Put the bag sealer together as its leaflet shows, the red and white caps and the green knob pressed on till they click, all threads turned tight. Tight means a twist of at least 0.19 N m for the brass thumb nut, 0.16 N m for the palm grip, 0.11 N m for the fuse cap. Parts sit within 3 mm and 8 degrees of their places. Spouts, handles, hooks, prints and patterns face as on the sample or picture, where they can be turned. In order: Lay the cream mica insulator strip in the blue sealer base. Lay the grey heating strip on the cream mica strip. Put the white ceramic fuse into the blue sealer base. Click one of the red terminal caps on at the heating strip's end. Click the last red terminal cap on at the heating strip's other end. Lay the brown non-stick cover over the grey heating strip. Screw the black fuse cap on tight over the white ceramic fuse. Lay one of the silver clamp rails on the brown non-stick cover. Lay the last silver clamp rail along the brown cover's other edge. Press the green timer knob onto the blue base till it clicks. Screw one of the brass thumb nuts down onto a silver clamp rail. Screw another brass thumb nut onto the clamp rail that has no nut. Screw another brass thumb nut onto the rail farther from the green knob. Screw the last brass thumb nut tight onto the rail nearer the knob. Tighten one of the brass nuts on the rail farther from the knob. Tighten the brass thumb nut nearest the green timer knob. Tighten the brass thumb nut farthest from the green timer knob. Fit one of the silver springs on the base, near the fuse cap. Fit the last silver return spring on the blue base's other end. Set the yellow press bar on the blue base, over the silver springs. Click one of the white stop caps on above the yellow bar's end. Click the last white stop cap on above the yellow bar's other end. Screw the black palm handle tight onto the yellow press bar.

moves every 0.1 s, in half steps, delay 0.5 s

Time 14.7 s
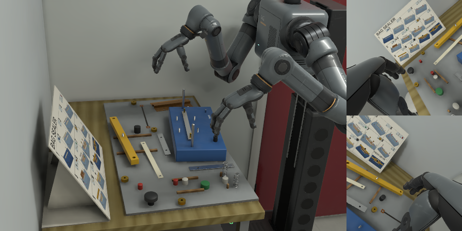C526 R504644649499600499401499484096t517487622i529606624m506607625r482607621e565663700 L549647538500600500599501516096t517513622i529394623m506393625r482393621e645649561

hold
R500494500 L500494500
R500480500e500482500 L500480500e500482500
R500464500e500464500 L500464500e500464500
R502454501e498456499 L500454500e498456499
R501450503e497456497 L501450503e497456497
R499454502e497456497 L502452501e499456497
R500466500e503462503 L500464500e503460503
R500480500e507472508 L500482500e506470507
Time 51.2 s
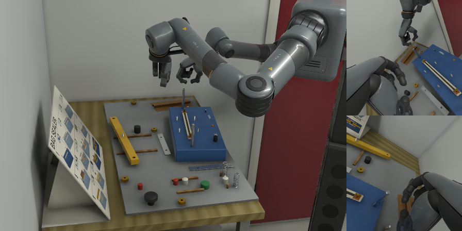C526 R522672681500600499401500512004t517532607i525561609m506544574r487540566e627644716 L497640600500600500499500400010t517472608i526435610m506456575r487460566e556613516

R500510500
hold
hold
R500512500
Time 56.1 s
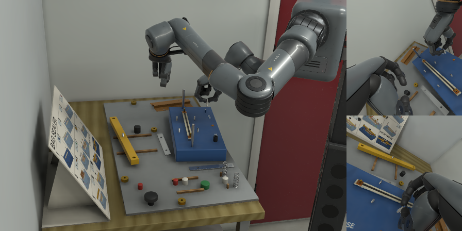C526 R539671625499600499401500517000t517536607i525554609m506544569r487541562e616654689 L497640600500600500499500400010t517472608i526435610m506456575r487460566e556613516

R507520475
R503506493
hold
hold
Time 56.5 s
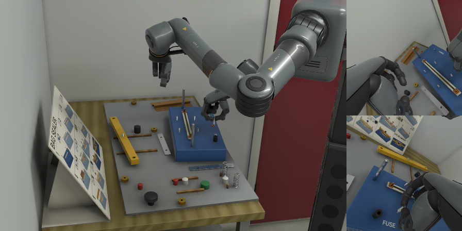C526 R543680607499600500402499518000t517536607i525554609m506544569r487541562e614655679 L497640600500600500499500400010t517472608i526435610m506456575r487460566e556613516

R497506501498500504500
R498512499498500505500
R500510500498500504500
R500506500
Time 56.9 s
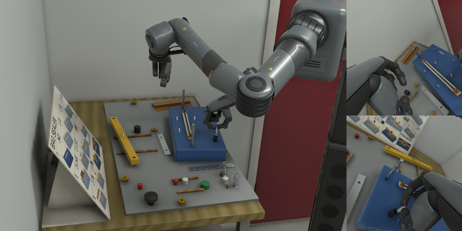C526 R545683602499600499402500518000t517536607i525554609m506544569r487541562e614655675 L497640600500600500499500400010t517472608i526435610m506456575r487460566e556613516

R499506502
R499506502
R500508500
R502508501
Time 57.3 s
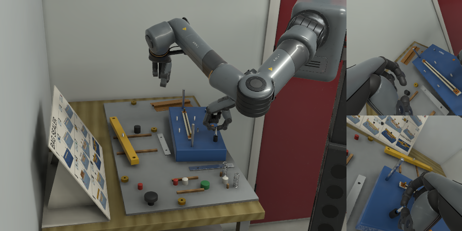C526 R544685602497600498402497518000t517536607i525554609m506544569r487541562e615656676 L497640600500600500499500400010t517472608i526435610m506456575r487460566e556613516

R502504501
hold
hold
R500508500
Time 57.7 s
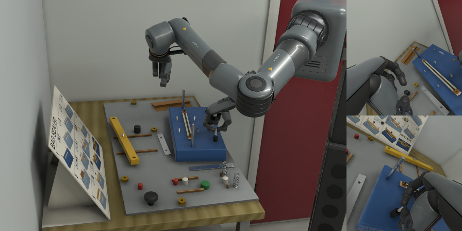C526 R544686602497600498402497518000t517536607i525554609m506544569r487541562e615656676 L497640600500600500499500400010t517472608i526435610m506456575r487460566e556614516

R500516500
R500516500
R500510500
R500504500
hold
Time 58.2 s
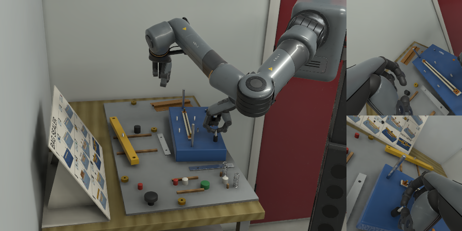C526 R544687602497600498402497518000t517536607i525554609m506544569r487541562e615656676 L497640600500600500499500400010t517472608i526435610m506456575r487460566e556613516

hold
Lt500501501i500499502m500500501
Lt500507508i501491510m500499512
Rt502503499r500500499 Lt499521515i502475515m500490531
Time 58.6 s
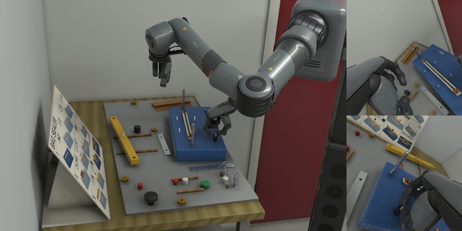C526 R544690602497600498402497518000t517536607i525554609m506544569r487541562e616656676 L497640600500600500499500400010t517472608i526435610m506456575r487460566e556613516

Lt500532514i503467512m500462546
Lt500533506i503470504m500440537
Lt501522499i501485499m500453518
Li501493498m500471502
Lt500504499m500488499
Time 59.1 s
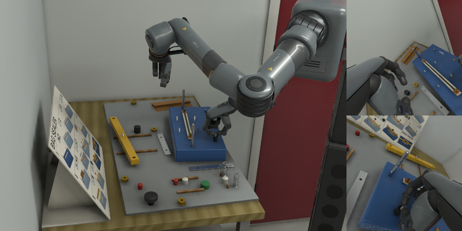C526 R544690602497600498402497518000t517536607i525554609m506544569r487541562e616656676 L497640600500600500499500400016t517476612i526429616m506457582r487460566e556613516

hold
hold
hold
hold
